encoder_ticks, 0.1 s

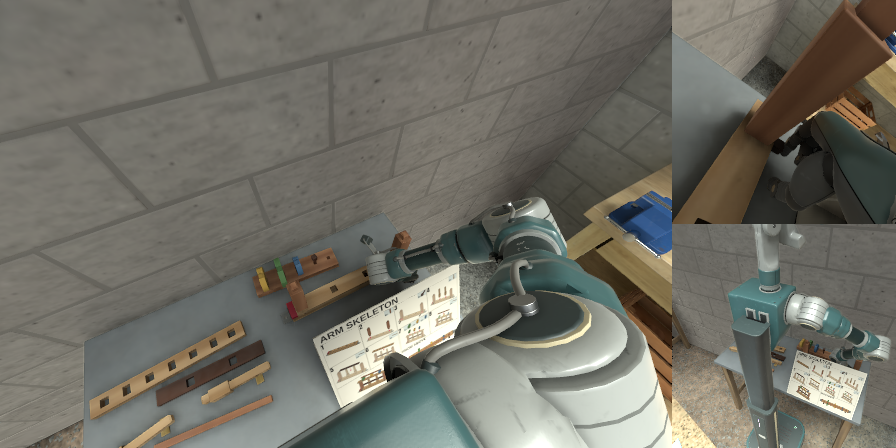R joints 36 53 -97 86 26 -74 158, 343 -373 38, 4 0 -100, 0 -100 0, 17, tips 15 24 124, 14 70 126, 6 44 74, -10 41 66, -21 39 59. Torso joints 897. Base. Head -27 56. Camera 113 -37 867, 50 -25 -83, -45 -89 0
2463,2650,940,3032,2345,1204,3851,17,15,24,124,14,70,126,6,44,74,-10,41,66,-21,39,59,897,0,0,2048,1741,2685

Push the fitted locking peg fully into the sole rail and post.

2468,2642,939,3029,2355,1181,3832,16,15,24,124,16,67,125,6,44,74,-10,41,66,-22,39,59,897,0,0,2048,1741,2685
